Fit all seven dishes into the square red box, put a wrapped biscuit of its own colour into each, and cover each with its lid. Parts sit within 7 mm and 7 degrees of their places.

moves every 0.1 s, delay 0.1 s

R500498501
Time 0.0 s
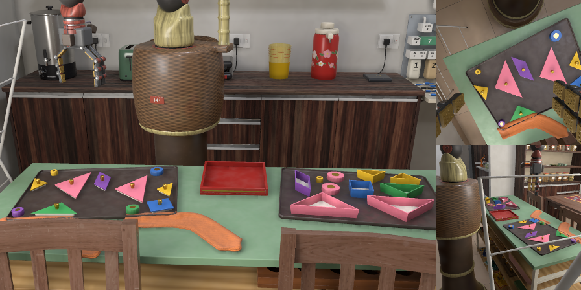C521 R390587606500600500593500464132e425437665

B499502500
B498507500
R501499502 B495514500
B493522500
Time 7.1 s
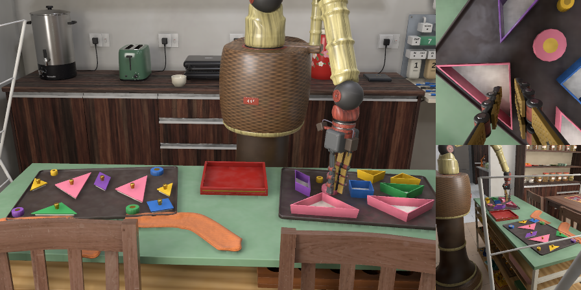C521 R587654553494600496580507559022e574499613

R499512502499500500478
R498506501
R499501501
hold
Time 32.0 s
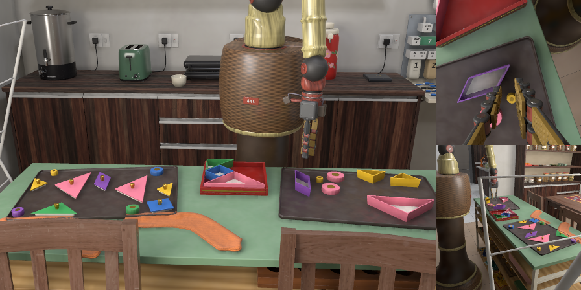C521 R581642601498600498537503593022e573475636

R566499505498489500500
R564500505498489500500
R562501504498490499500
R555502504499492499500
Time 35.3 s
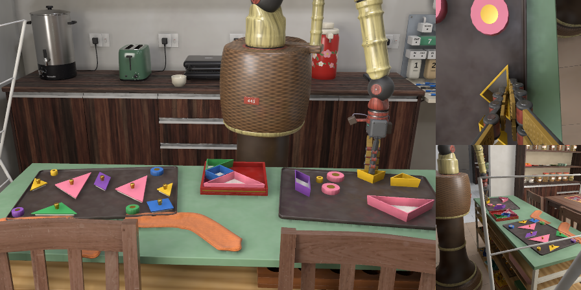C521 R631660604499600493515507599003e604495641

hold
R499485501
R498471501
R491461501
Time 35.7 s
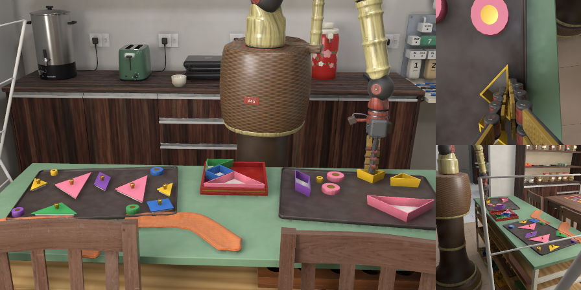C521 R631657604500600493515507599002e603490642

R479463503
R461470504
R445480505501499501500
R435489506501498501500
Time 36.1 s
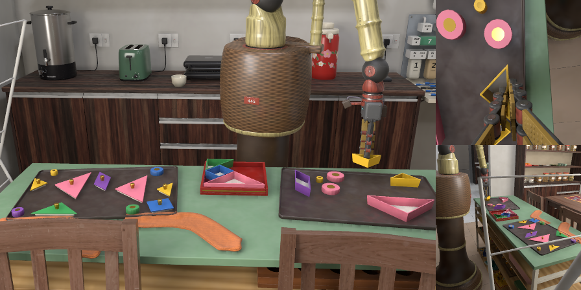C521 R620643605500600493515507599002e593477643

R433494507500498501500
R433496507500498501500
R433498507500498501500
R433498507500498501500
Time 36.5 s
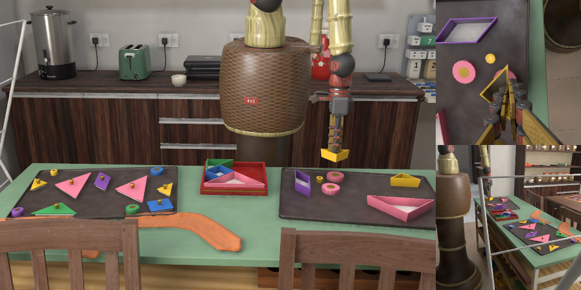C521 R592641607500600494512506599002e576472639

R433499507500498501500
R433498506499498501500
R433499505500498501500
R433499506500498501500
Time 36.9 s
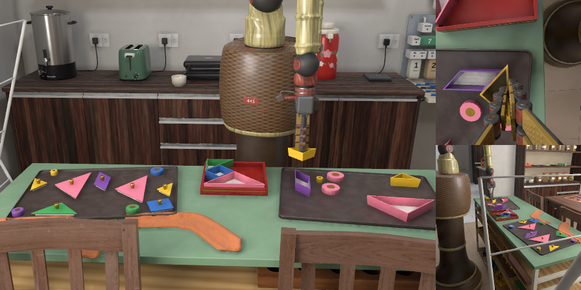C521 R564641609500600493509507599002e557470634

R433499505500498502500
R434499504500498502500
R436499504500498501500
R443502505500498501500
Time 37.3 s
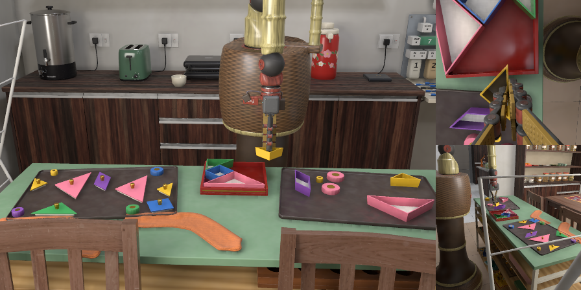C521 R537642611500600493506507600002e535470632

R450505503
R460508503
R469510502
R481511502
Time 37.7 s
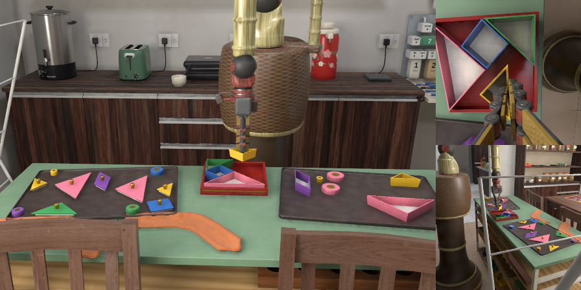C521 R517645612500600493505507600002e521473632

R490510501
R496505500
hold
R500499501
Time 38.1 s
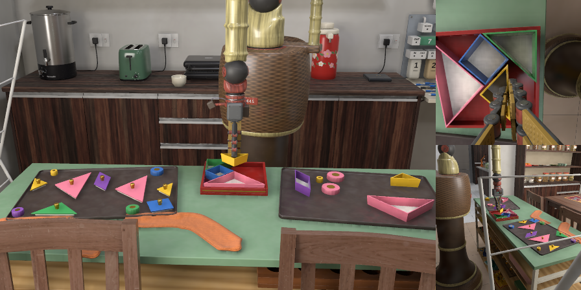C521 R513648612499600493505507600002e519476633

hold
R500500502
R500504502
R501510503
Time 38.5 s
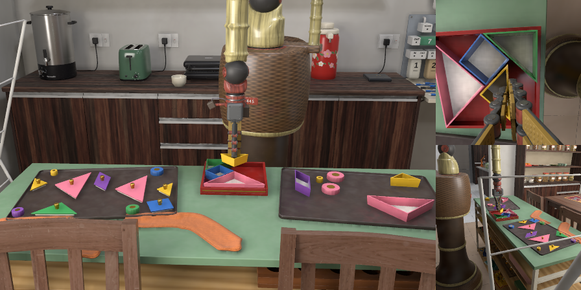C521 R514649612499600493505507600002e519477633

R501513502499499500500
R500513502
R500512502499500500500
R500512502
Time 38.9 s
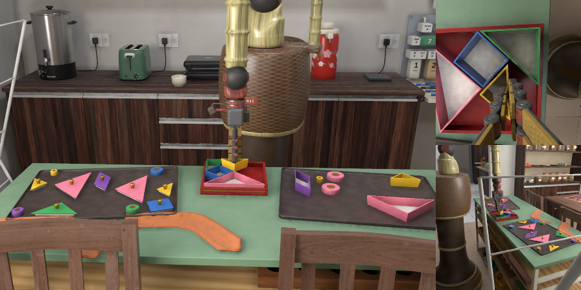C521 R514654612499600493504507600002e519483634

R499510501
R499508501500500500510
R500504501499500500507
hold
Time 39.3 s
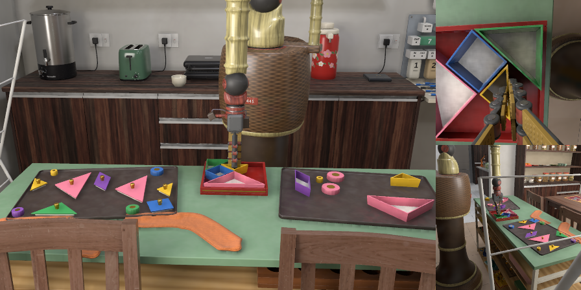C521 R514659612499600493504507600002e519487634

hold
hold
hold
hold
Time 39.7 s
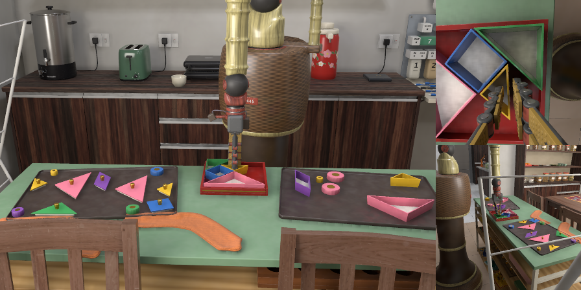C521 R514659612499600492504508600013e519487635

R499499502
hold
hold
hold
R501485501
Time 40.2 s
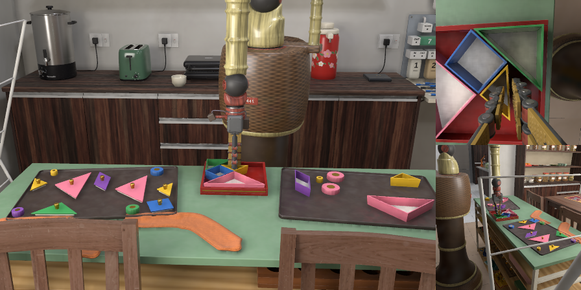C521 R514659612499600492504508600013e519487635

R504472499500500500509
R517463492
R534465486
R549473478501501500500
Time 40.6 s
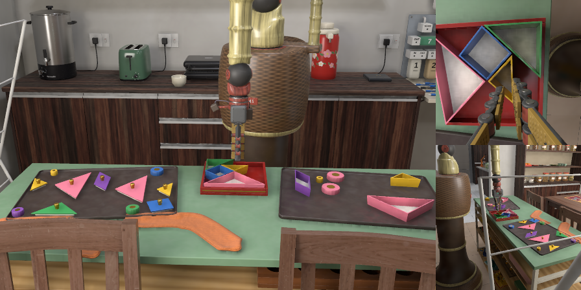C521 R521647609499600492504508600019e526475633

R557484474501502500500
R560493472
R561496472500501499500
R560498474500502499500
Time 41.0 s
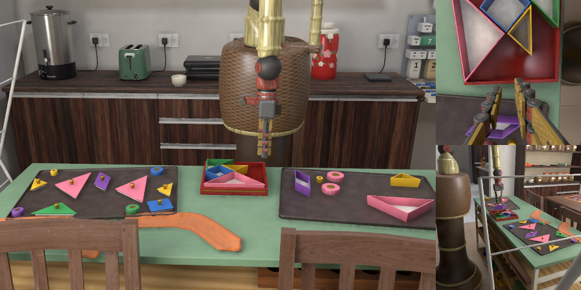C521 R545642597498600493506507600022e545471624

R560500475
R561500475499502499500
R561500475
R561499474499502499500
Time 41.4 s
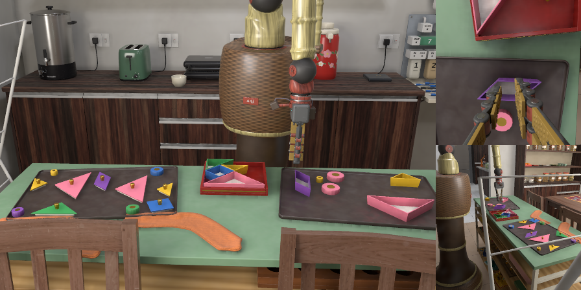C521 R570642585498600493509507599022e565473619

R561499474
R561499472500502499500
R560499472
R560498472500502499500
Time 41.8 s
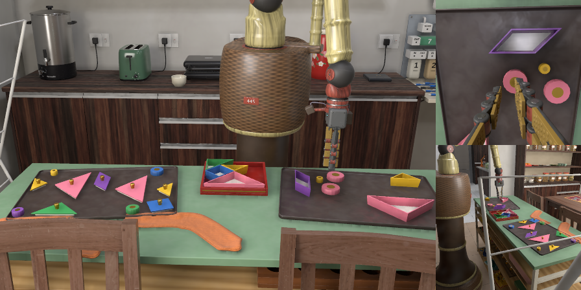C521 R595643574498600494512507599022e581478619

R559498472
R558499473499501499500
R555500475499501499500
R550501477499502499500
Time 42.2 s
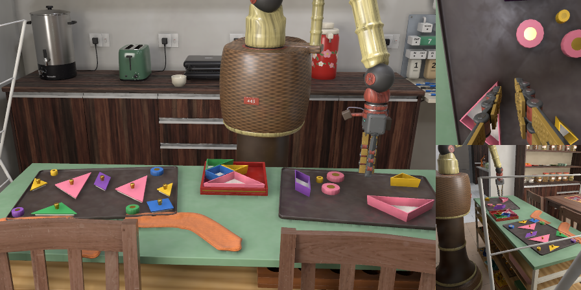C521 R620643562498600494514507599022e593487620

R543503480
R534505484
R526507488
R516508493
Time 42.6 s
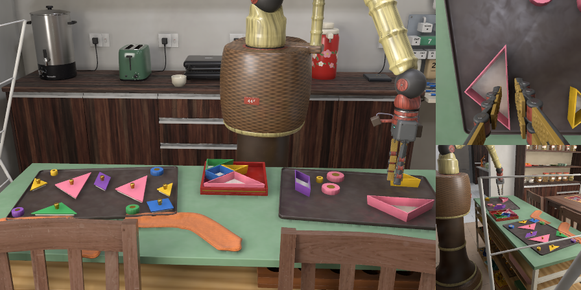C521 R636646555498600494515507599022e600497619

R508508497
R503504500
hold
hold
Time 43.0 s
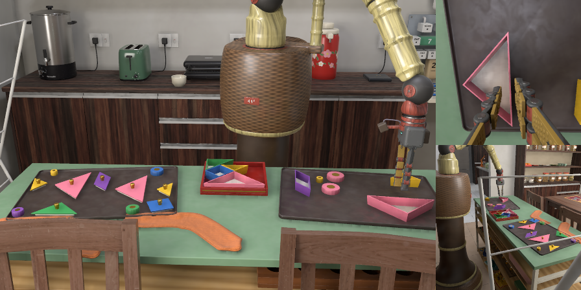C521 R638648554499600493515507599022e602501619

R499498501
R499500501
R499506501
R499513502
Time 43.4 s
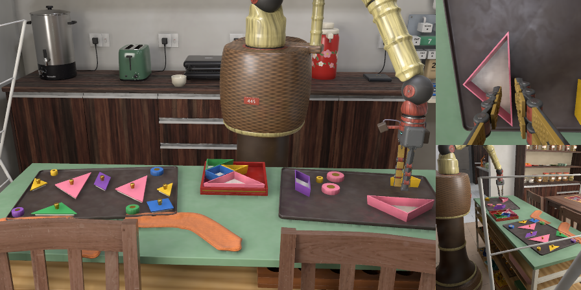C521 R638650554499600493515507599022e602502619

R498517502
R499517502
R499513501
R499510502500500499478
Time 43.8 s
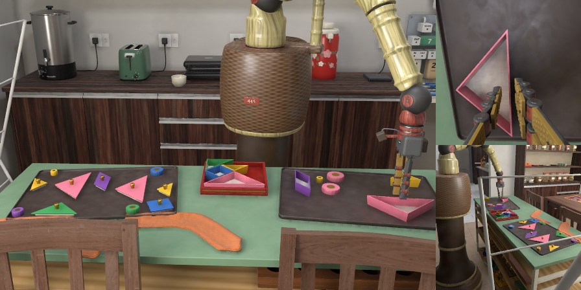C521 R638656554499600493515507599022e602507618

R499504501
R499501502
hold
R499499502
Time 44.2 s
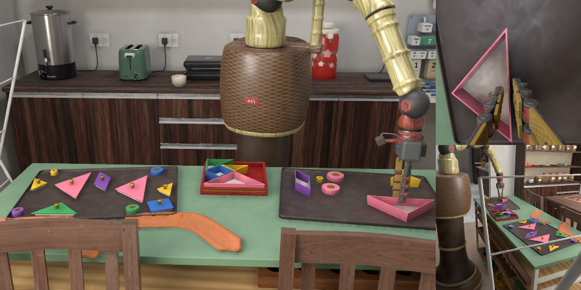C521 R638659554499600493515507599008e602510618

hold
hold
hold
hold
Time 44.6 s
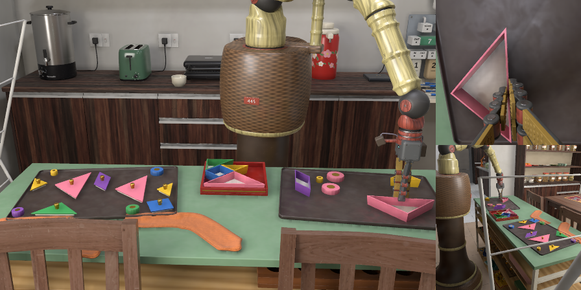C521 R638659554499600493515507599003e602510618

R499486501
R498473502
R494462503
R485462508500502501500
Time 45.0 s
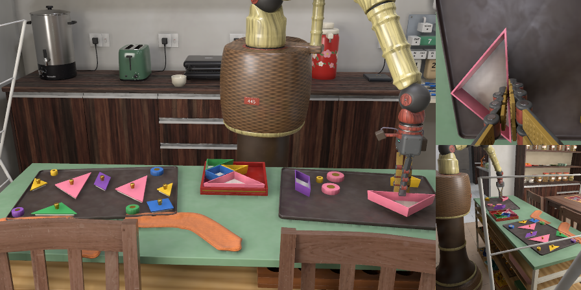C521 R637651554500600493515507599002e601502619

R469468515500509501500
R454477521500516500500
R444487527500522500500
R442491527500526500500
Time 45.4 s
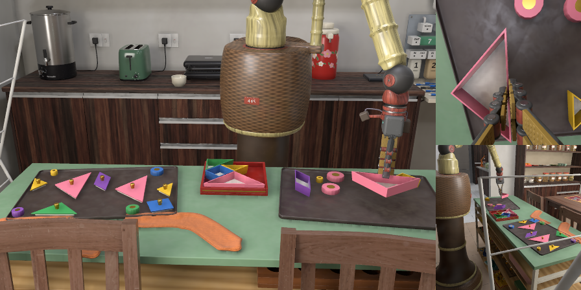C521 R620641562499600493535507593002e592486620

R442495528501528501500
R442497528501528501500
R442498528500528501500
R442498528500528501500
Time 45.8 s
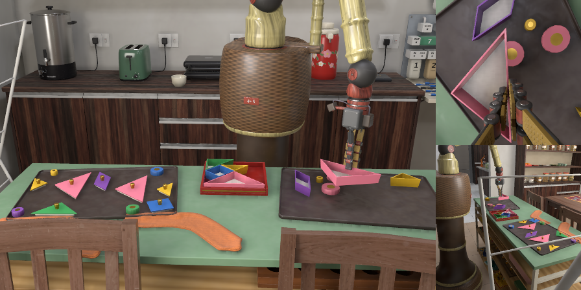C521 R596641573496600494569507572002e581478621

R442498528500528501500
R442498528500528501500
R442498528500528501500
R442498528500528501500
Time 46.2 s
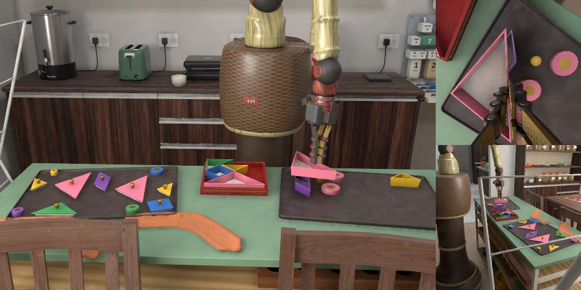C521 R572641584494600496592507539002e567473621

R444499527500527501500
R447500525500525501500
R453502522500520501500
R459505520500515501500
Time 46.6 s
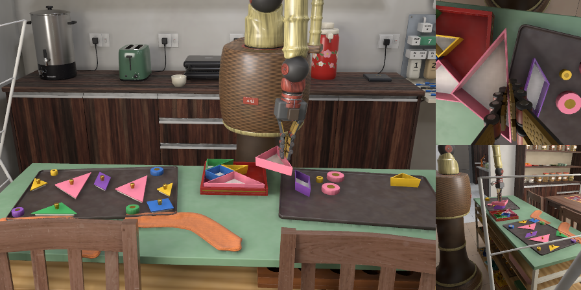C521 R550642594493600499600507505002e552472623

R468508516500509501500
R476509512500505501500
R485509507
R492509505
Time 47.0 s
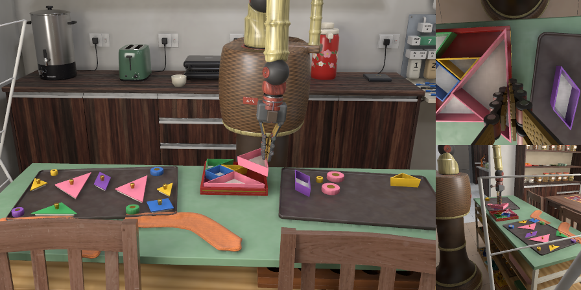C521 R539646599493600500600507496002e544475624

R497505502
hold
hold
hold
R500504502
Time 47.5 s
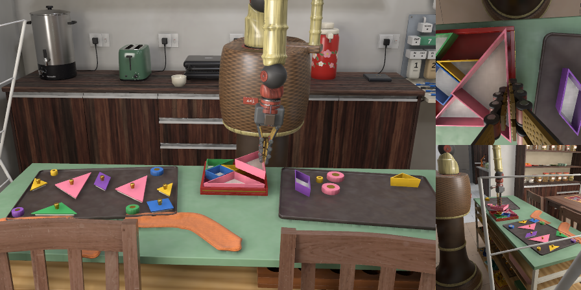C521 R538648599492600499600508496002e543477624

R501510502
R501513502
R500512502
R500512502
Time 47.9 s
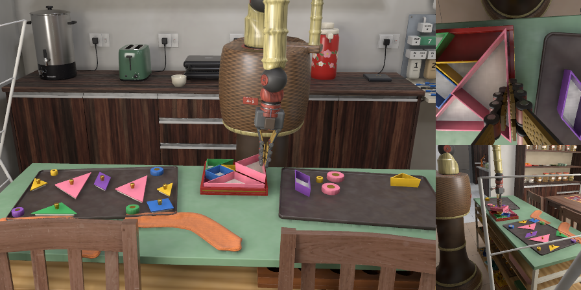C521 R539652599492600500600508496002e544482623

R499511502
R499509501
R499507502500500500510
R500504502499500500507
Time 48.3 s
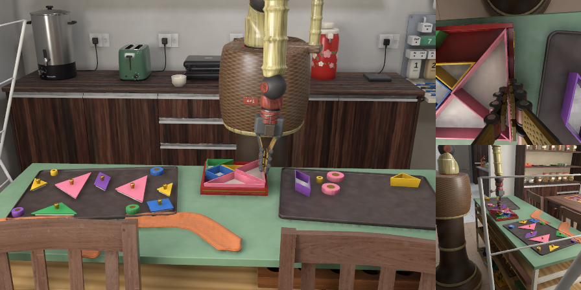C521 R538657599493600500600507496002e543487622

hold
hold
R499498501500500500500
hold
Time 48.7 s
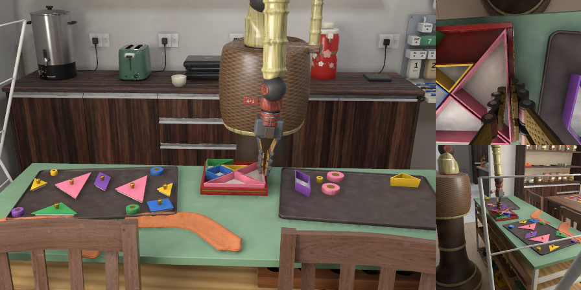C521 R539658599493600499600507496013e544487623

hold
R500499502
hold
hold
